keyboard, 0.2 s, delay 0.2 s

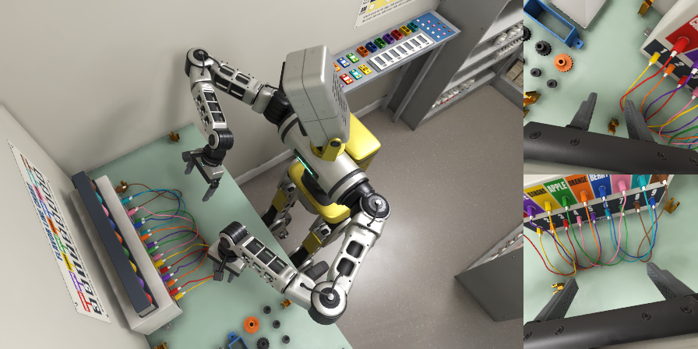R -165 1054 536, -41 87 -28, -56 0 83, 110. L -64 1105 255, -16 95 -26, -85 0 53, 44. Base. Camera 1277, 4 88 48, 100 -5 0

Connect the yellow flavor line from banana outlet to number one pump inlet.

L> a10 f4 s1 k4 e6 j3 x12
